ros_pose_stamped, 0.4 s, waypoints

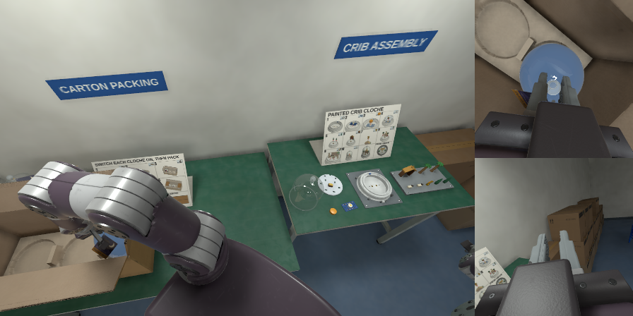R 640 -465 506, 93 -32 17, -33 -94 1, 20. L -55 622 255, 9 29 -95, 95 -32 0, 22. Base. Head 35 52. Camera 2 45 1050, 50 35 -79, 57 -82 0
right_pose: {position: {x: 0.6396, y: -0.4650, z: 0.5057}, orientation: {x: 0.634, y: -0.106, z: 0.755, w: 0.130}}
right_gripper: {position: 0.0204}
left_pose: {position: {x: -0.0551, y: 0.6219, z: 0.2554}, orientation: {x: -0.804, y: -0.574, z: -0.123, w: 0.090}}
left_gripper: {position: 0.0220}
base: {forward: 0.0000, left: 0.0000, turn_left: 0.000}
head: {pan: 0.609, tilt: 0.909}

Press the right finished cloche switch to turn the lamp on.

right_pose: {position: {x: 0.6391, y: -0.4657, z: 0.5061}, orientation: {x: 0.635, y: -0.104, z: 0.755, w: 0.130}}
left_pose: {position: {x: -0.0547, y: 0.6213, z: 0.2299}, orientation: {x: -0.802, y: -0.578, z: -0.124, w: 0.091}}
left_gripper: {position: 0.0002}
base: {forward: 0.0003, left: -0.0003, turn_left: 0.000}
head: {pan: 0.607, tilt: 0.909}
